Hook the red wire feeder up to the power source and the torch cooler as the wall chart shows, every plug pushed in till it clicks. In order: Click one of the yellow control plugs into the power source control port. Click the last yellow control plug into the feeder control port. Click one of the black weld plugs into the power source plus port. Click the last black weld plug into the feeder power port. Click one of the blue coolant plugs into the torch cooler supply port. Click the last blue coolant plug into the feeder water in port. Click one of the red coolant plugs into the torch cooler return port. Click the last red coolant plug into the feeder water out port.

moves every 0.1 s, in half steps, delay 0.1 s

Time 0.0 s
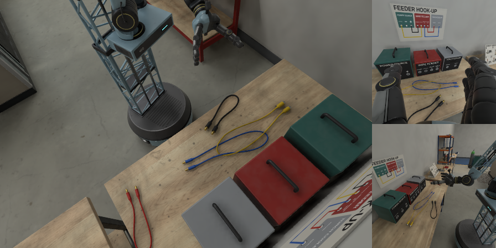C562 R517661418529525408405499470152t500408676i530590678m500590678r470590678e430554513

hold
Ri500503499r500503499
Ri500513494r500513494
Ri500520490r500520490
Ri500528483r500528483
Ri500522485r500522485
Ri500512491r500512491
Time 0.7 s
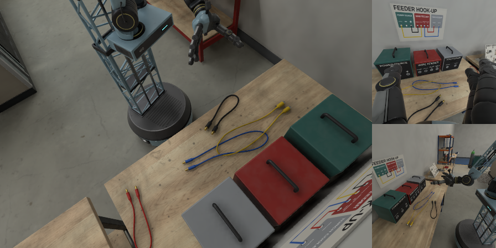C562 R517661418529525408405499470152t500407676i530615665m500590678r470615665e430554513

Ri500506494r500506494
hold
hold
Rt500504500m500497500
R504502501t500507500m500493500
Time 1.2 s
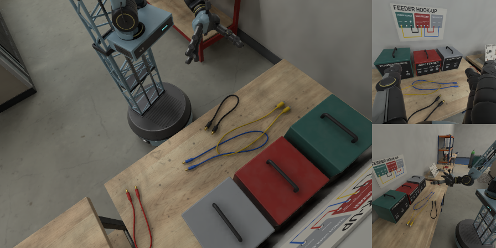C562 R517661418529525408405499470152t500407676i530619662m500590678r470619662e430554513

R504504499t500510500m500490500
Rt500510500m500490500
Rt500510499m500490499
Rt500508499m500490499
Rt500507499m500489499
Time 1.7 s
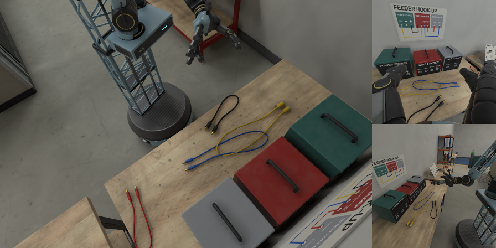C562 R517661418529525408405499470129t500422676i530619662m500575678r470619662e431554513

Rt500506500m500489500
Rt500507500m500489500
Rt500507500m500489500
Rt500508500m500489500
Rt500509500m500489500
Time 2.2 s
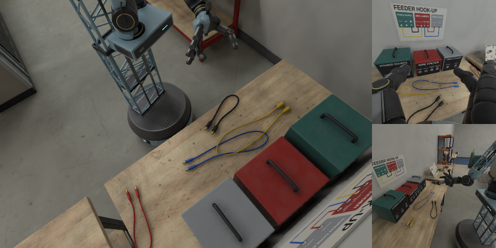C562 R517661418529525408405499470104t500431676i530619662m500558678r470619662e431554513

Rt500509500m500488498e510494502
Rt500509500m500488493e518488504
R500502500t500509500m500488488e524486503
Rt500509500m500489485e526486503
Rt500509500m500490489e528484504
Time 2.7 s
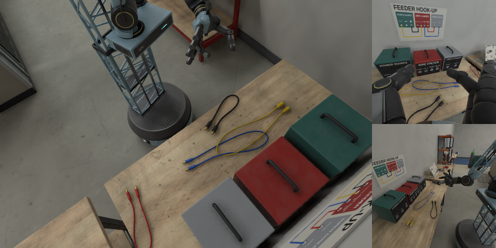C562 R517662418529525408405499470072t500443676i530619662m500539669r470619662e434553514

Rt500510496m500491494e534480505
Rt500511491m500490498e538478504
Rt500511486m500494499e542476504
Rt500510485m500495500e546476505
R500502502t500510489e550476506
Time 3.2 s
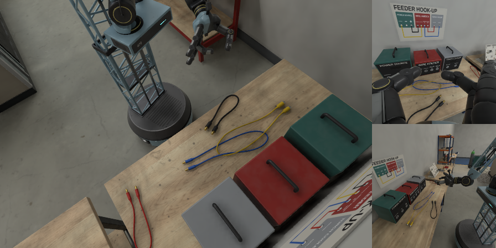C562 R517662418529525408405499470043t500460666i530619662m500526660r470619662e442548514

Rt500509494e552476504
R502502500t500507499e554478505
Rt500506501e552478504
Rt500506501e551480502
Rt500503500i500505496m500497499r500505496e551480502
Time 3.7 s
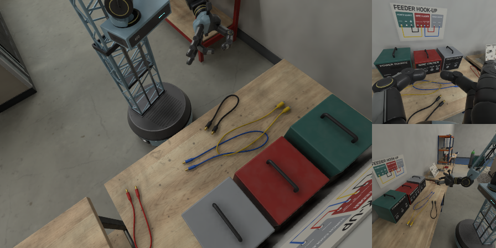C562 R518662418529525408405499470029t500471658i530619662m500524660r470619662e455542516

Rt500499500i500506495m500499500r500506495e553482503
Rt500501500e553482503
Rm500501500e551484500
Rt500502500i500501499r500501499e551486500
Re549488500
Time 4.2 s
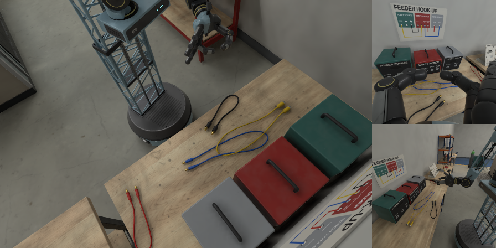C562 R517662418529525408405499470026t500473658i530625657m500523660r470625657e468538516

Re547488499
Re545490499
Re545490499
Re545492499
Re544492497
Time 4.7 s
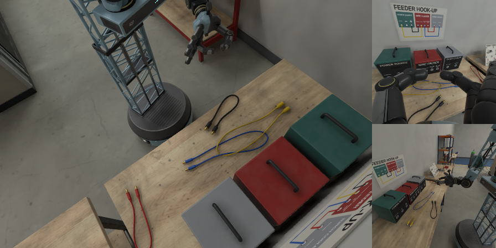C562 R517662418529525408405499470026t500474658i530625657m500523660r470625657e480535516

R500500500e544492497
Re544494497
Re537494497
Re527496497
Re521496498
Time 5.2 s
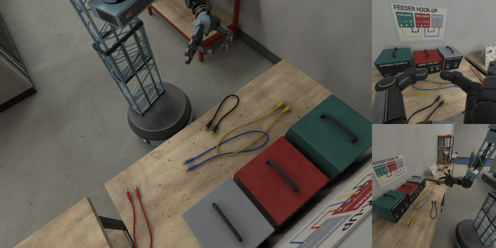C562 R518662418529525407405499470026t500474658i530625657m500523660r470625657e491533515

Re515496499
Re513496498
R500498500
hold
hold
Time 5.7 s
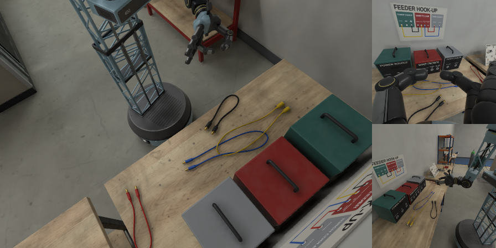C562 R517662418529525408405499470026t500474658i530625657m500523660r470625657e495533515

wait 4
R496500497502502498500
R493502496503504496500
R487504495505506497500
R483506494505508497500e504498501
R481508494507512495500e502498500
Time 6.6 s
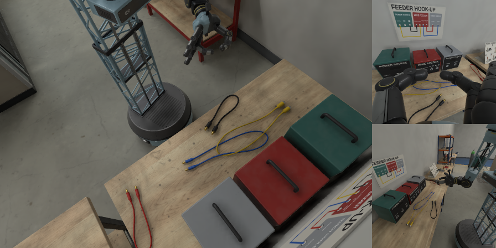C562 R516662417527526407404501472026t500474658i530625657m500523660r470625657e494533514

R479510494508514491500e500498500
R475514495510516492500e497496495
R469514494512518490500e495494495
R466516495513522488500e495494495
R466518495513524488500e493496494
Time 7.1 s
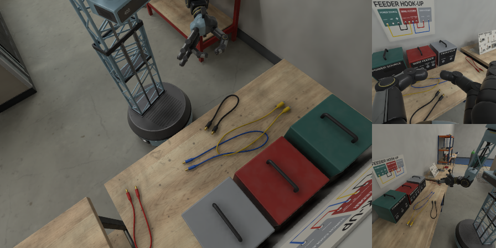C562 R510665416518531407402509485026t500474658i530625657m500523660r470625657e494532514

R464520499515526487500e493494493
R461522500515526485500e493492493
R458524504516528481500e494492491
R460528506518532481500e492494490
R459530510519534479500e490490490
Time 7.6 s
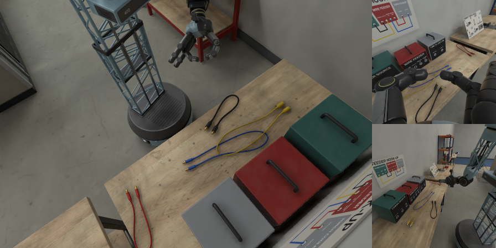C562 R500671416502541409403523508026t500474658i530625657m500523660r470625657e493531512

R460532514519534477500e490492490
R461534519519536475500e490490490
R467534522522538472500e490490490
R472538527522540470500e490490490
R478538530522542470500e488490487
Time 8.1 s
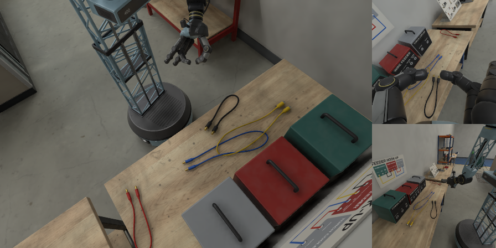C562 R490679420486556418417539541026t500474658i530625657m500523660r470625657e491529510

R483538535521544468500e489490485
R490536539521546466500e487488485
R496536540522546464500e487488485
R506534542522546462500e485488485
R514532544521548459500e485488483
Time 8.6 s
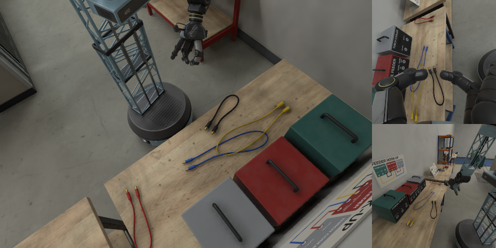C562 R487689430478574437453549574026t500474658i530625657m500523660r470625657e489527507

R524530544521550457500e486488481
R534526542521552455500e484488480
R545520538520552453500e484488480
R554516534520552453500e482488478
R561510531520552453500e484488478
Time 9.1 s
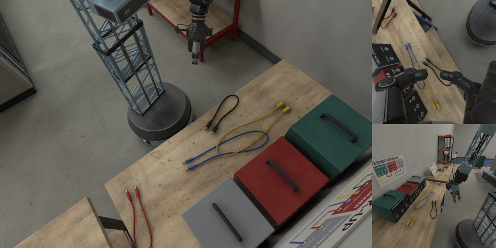C562 R494697441486590458509543590026t500474658i530625657m500523660r470625657e486525505

R569506524518552453500e486490479
R574500519516552452500e488490479
R577496514516552452500e490494480
R580490506516552452500e491496482
R584488501516550452500
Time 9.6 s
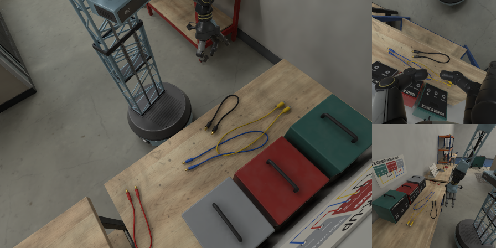C562 R512698447508596472561517577026t500474658i530625657m500523660r470625657e484523501

R582488498513550454500
R578488496513550456500
R577488493513548458500e507508485
R573488490514548460500
R566490485514548462500
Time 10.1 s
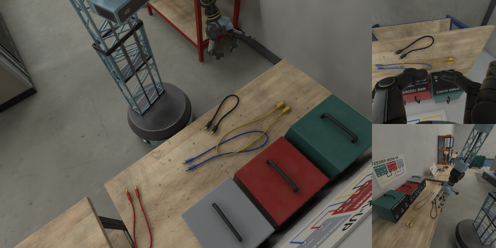C562 R533695447533591474588480543026t500474658i530625657m500523660r470625657e485524499

R562490484512546462500e513514486
R560490484511546464500e515516487
R553490480511546464500e515516487
R548490477511544466500e515516489
R542490474509544467500e515516489
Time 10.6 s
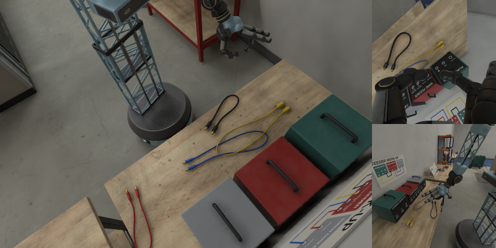C562 R549692442548581466586450501026t500474658i530625657m500523660r470625657e488527495

R538488473509544467500e515516489
R530488471509544467500e515516489
R524488470508542469500e514516491
R519490469506542471500e514516491
R514492470506540473500e512516490
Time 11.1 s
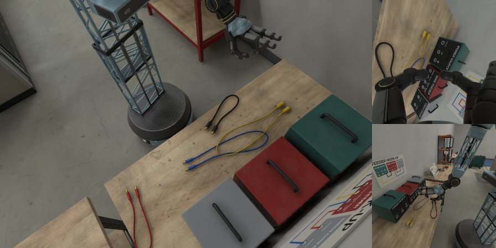C562 R558689435553570452563430466026t500474658i530625657m500523660r470625657e491531492

R508492469505540475500e512516492
R504492470505538475500e512514492
R500492471505538476500e512514492
R495494473503536476500e512514492
R493496476502536478500e511514494
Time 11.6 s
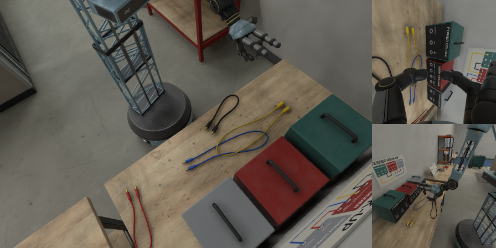C562 R559687427549561438530422446026t500474658i530625657m500523660r470625657e494535490

R488498477502534480500e511514494
R488498479502532482500e509512494
R486498481501530484500e509512496
R483498482501528484500e507510495
R482500486501526486500e507510495
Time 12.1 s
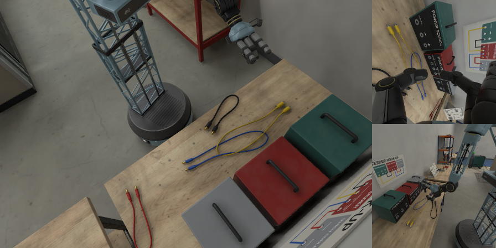C562 R557686421539555426499420440026t500474658i530625657m500523660r470625657e496538488

R482500488500526488500e507510495
R484502491500524488500
R484502491500522490500
R483502492500518492500
R487500493502516492500
